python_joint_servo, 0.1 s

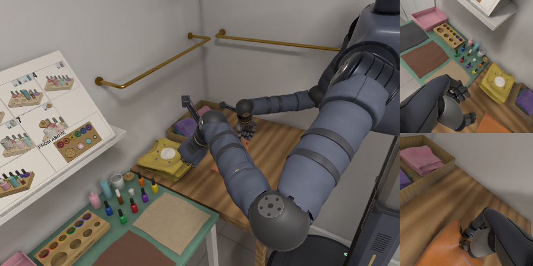R joints 20 11 -40 83 -5 -100 125, 494 -164 69, 14 19 -97, 4 -98 -19, 1, tips 14 35 125, 17 51 125, 3 50 126, -13 47 122, -28 49 109. L joints 27 68 -42 125 51 -60 124, 487 232 302, 24 -74 -63, -57 -63 53, 31, tips 15 -24 124, 21 -70 125, 4 -70 125, -12 -69 122, -28 -72 110. Torso joints 887. Base. Camera 90 825 858, 44 -69 -58, -87 -48 -8
right.servo_j([0.342, 0.201, -0.691, 1.453, -0.090, -1.749, 2.179])
right.gripper.move(0.001)
right.move_thumb(0.014, 0.035, 0.125)
right.move_index(0.017, 0.051, 0.125)
right.move_middle(0.003, 0.050, 0.126)
right.move_ring(-0.013, 0.047, 0.122)
right.move_little(-0.028, 0.049, 0.109)
left.servo_j([0.473, 1.193, -0.725, 2.175, 0.887, -1.042, 2.165])
left.gripper.move(0.031)
left.move_thumb(0.015, -0.024, 0.124)
left.move_index(0.021, -0.070, 0.125)
left.move_middle(0.004, -0.070, 0.125)
left.move_ring(-0.012, -0.069, 0.122)
left.move_little(-0.028, -0.072, 0.110)
torso.move(0.887)
base.move(0.000, 0.000, 0.000)

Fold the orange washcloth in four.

right.servo_j([0.345, 0.185, -0.685, 1.484, -0.081, -1.775, 2.173])
right.gripper.move(0.000)
right.move_thumb(0.018, 0.058, 0.117)
right.move_index(0.019, 0.036, 0.120)
right.move_middle(0.004, 0.042, 0.122)
left.servo_j([0.473, 1.194, -0.725, 2.175, 0.887, -1.041, 2.165])
left.gripper.move(0.030)
left.move_index(0.021, -0.069, 0.125)
left.move_little(-0.028, -0.071, 0.109)
